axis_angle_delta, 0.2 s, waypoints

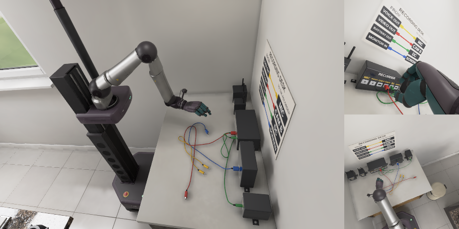R 628 37 138, 70 -16 -70, 62 -36 70, 14, tips 15 26 124, 15 66 126, 6 44 74, -10 40 66, -21 39 59. Base. Camera 694 -759 911, -24 70 -68, 97 16 -18

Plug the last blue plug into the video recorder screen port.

position: -0.5 0.2 -0.2; rotation: 0.62 -0.33 -0.71 13.4; gripper: 1.4; thumb: 0.0 0.0 0.0; index: 0.0 0.0 0.0; middle: 0.0 0.0 0.0; ring: 0.0 0.0 0.0; little: -0.1 0.0 -0.1
base: 0.0 0.0 0.0
